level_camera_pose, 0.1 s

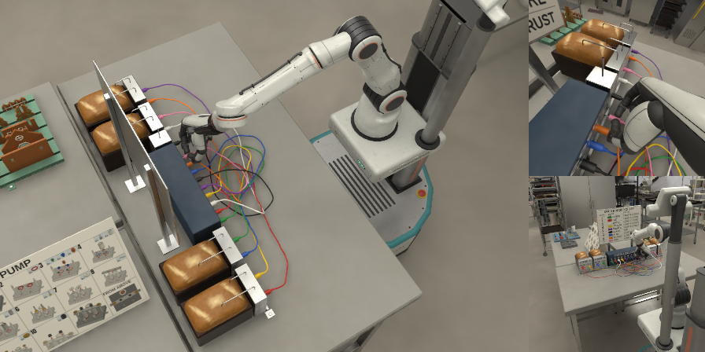R -183 1537 971, -21 91 -34, -50 20 84, 0, tips 26 52 154, 26 78 157, 9 65 88, -14 61 79, -31 60 72. Base. Camera 1583, 3 86 51, 100 -4 0
R454884493479591466450520584000t500500500i500500500m500500500r500500500l500500500 B500500500

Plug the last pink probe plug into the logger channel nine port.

R453884492478591465450520584000t501507497i501494498r499500500l501500500
